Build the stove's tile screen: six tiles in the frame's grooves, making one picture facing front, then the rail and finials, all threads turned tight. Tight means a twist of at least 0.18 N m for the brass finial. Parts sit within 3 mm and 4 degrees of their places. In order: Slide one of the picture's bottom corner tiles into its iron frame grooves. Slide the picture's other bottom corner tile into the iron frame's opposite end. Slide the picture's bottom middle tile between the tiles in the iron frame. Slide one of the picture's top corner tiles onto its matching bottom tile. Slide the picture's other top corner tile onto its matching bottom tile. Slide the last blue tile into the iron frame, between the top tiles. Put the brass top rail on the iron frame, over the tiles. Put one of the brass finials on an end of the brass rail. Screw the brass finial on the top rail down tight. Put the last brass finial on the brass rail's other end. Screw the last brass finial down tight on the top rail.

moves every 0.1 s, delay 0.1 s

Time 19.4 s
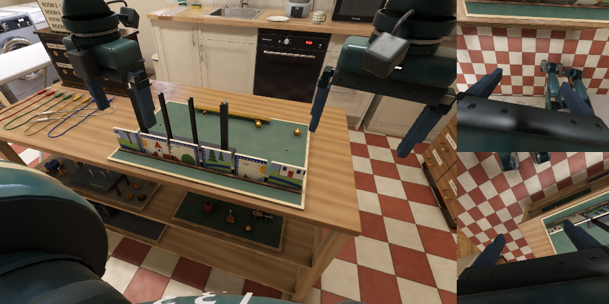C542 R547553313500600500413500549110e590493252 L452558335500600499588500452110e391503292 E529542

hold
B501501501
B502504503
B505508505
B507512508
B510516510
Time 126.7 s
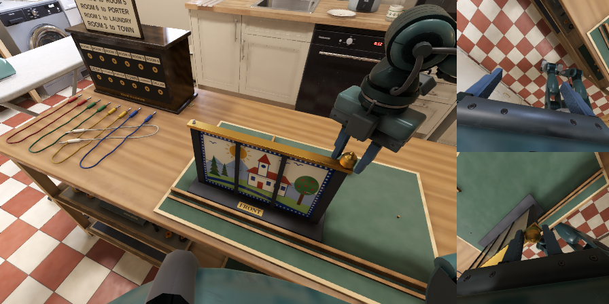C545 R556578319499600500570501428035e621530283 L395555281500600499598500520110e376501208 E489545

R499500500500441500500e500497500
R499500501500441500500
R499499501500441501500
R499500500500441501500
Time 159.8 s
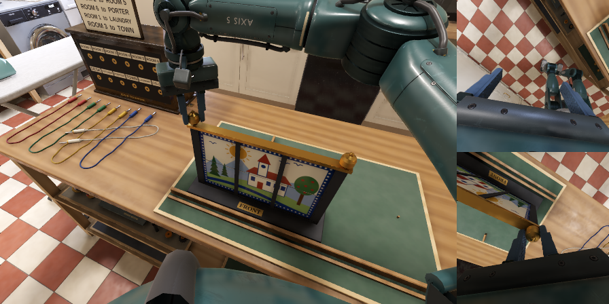C545 R480578352499600500403499475026e548525321 L395555281500600499598500520110e376501208 E489545

R500500500500555500500
R500500500500556500500
R500500500500556500500
R500500500500556500500
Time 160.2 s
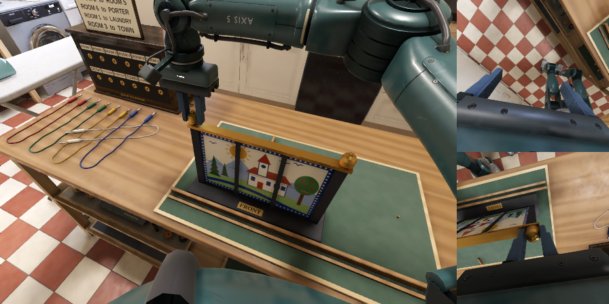C545 R480578352499600500412499548026e548524321 L395555281500600499598500520110e376501209 E489545

R500500500500556500500
R500500500500556500500e499492498
R500500500500556500500
R500500500500556500500
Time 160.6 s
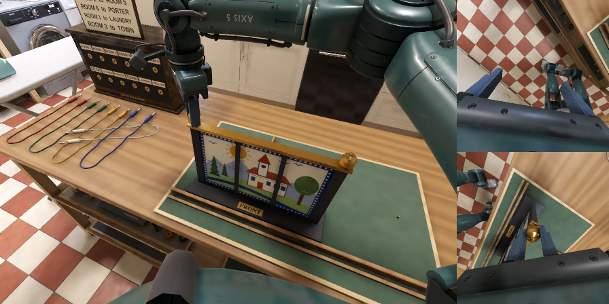C545 R480578352499600500475499597026e548522320 L395555281500600499598500520110e376501208 E489545

R500500500500556500500
R500500500500556500500
R500500500500556500500
R500500500500556500500
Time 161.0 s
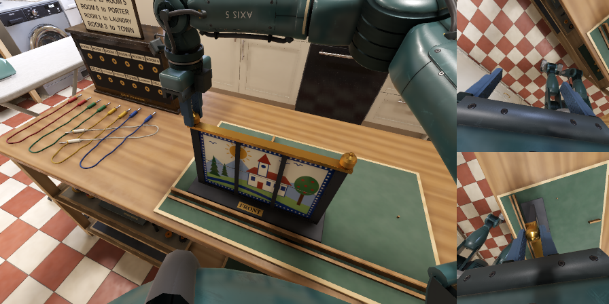C545 R480578352499600501554500584026e548519319 L395555281500600499598500520110e376501208 E489545

R500500500500556500500e498491497
R500500500500555500500
R500500500500556500500
R500500500500556500500
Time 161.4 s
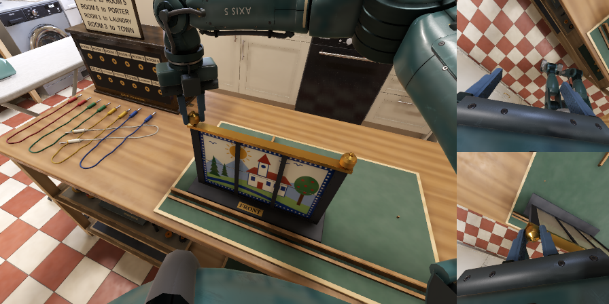C545 R480578352499600501598501519026e547516318 L395555281500600499598500520110e376501209 E489545

R500500500500556500500
R500500500500556500500
R500500500500556500500e497491496
R500500500500552500500
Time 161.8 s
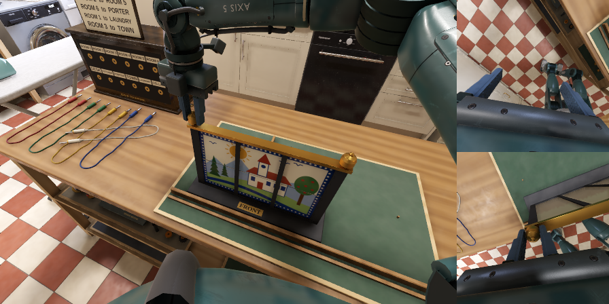C545 R480578352499600500580501441026e546513317 L395555281500600499598500520110e376501209 E489545

R500500500500533500500
hold
R500500500500502500500
hold
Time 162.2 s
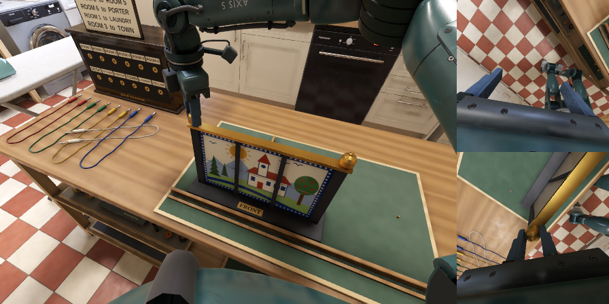C545 R480578352499600500542501409026e545511316 L395555281500600499598500520110e376501209 E489545

hold
R500500500500524500500
R500500500500545500500
R500500500500535500500
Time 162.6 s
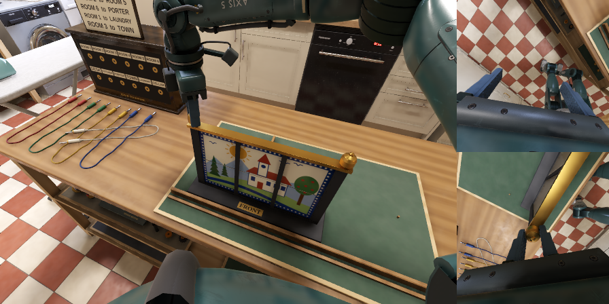C545 R480578352499600500520500402026e545511316 L395555281500600499598500520110e376501209 E489545

hold
hold
hold
R500500500500491500510
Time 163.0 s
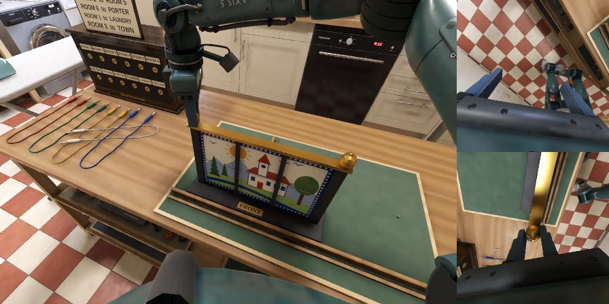C545 R480578352499600500500500400026e544509315 L395555281500600499598500520110e376501208 E489545

R500499500500481500509
R500499500500467500500
R500500500500457501500
R501500500500452500500e503505502
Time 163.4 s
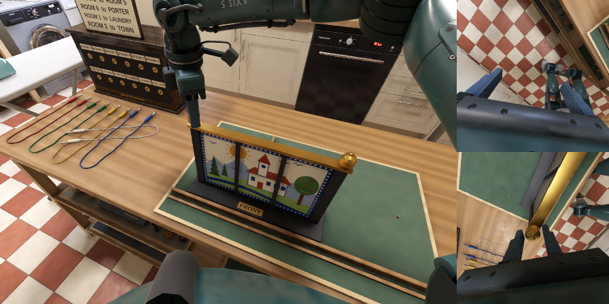C545 R480577352499600500535501406035e545510316 L395555281500600499598500520110e376501209 E489545

R501500500500450500500
R499499500500450500500
R499500500500450500500
R500501500500450500500
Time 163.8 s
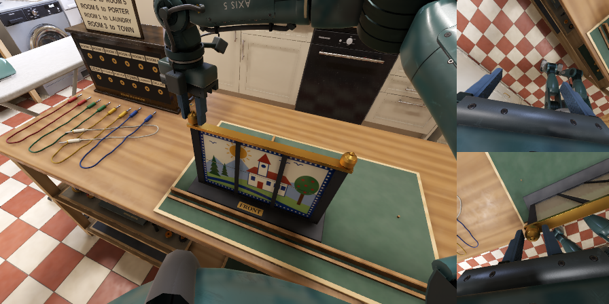C545 R480577352499600500588501453035e546513317 L395555281500600499598500520110e376501209 E489545

R500501500500450500500
R500500500500450500500
R500500500500454501500
R500500500500471500500
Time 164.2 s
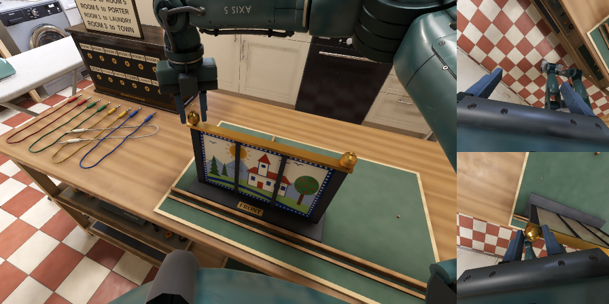C545 R480577352499600500599501515035e547516318 L395555281500600499598500520110e376501208 E489545

R500500500500489500500
hold
hold
R500500500500509500465
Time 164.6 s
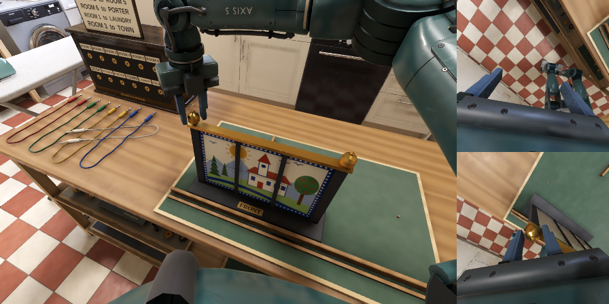C545 R480577352499600500592501540035e547517319 L395555281500600499598500520110e376501209 E489545

R500500500500520500500
R500500500500537500500e497492498
R500500500500547500500
R500500500500534500500
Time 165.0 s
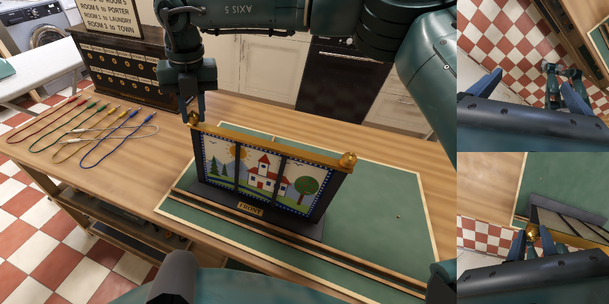C545 R480577352499600500599501512027e547516318 L395555281500600499598500520110e376501208 E489545

hold
hold
hold
R500500500500524500500
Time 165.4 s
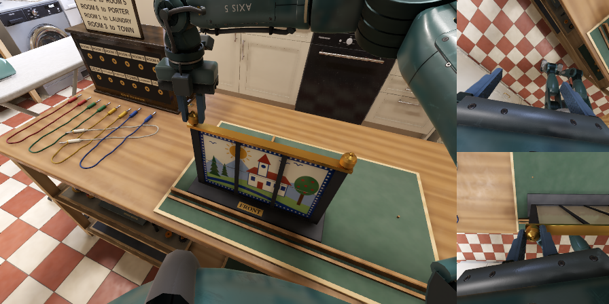C545 R480577352499600500598501482026e547515318 L395555281500600499598500520110e376501209 E489545

R500500500500545500500
R500500500500535500500
hold
hold
